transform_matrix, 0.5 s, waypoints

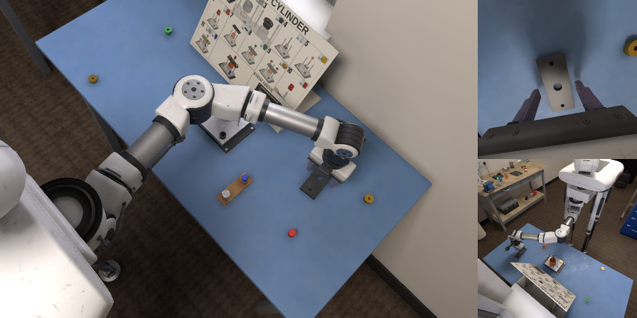R 788 -236 32, 0 -1 -100, 11 -99 1, 68. Base. Camera 304 -289 1021, 32 23 -92, 72 -69 8
matrix: 0.994 0.105 0.004 0.788 0.105 -0.994 -0.011 -0.236 0.003 0.011 -1.000 0.032; gripper: 0.068
base: 0.000 0.000 0.000

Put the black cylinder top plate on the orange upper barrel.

matrix: 0.994 0.106 0.004 0.788 0.106 -0.994 -0.011 -0.237 0.003 0.011 -1.000 0.014; gripper: 0.064
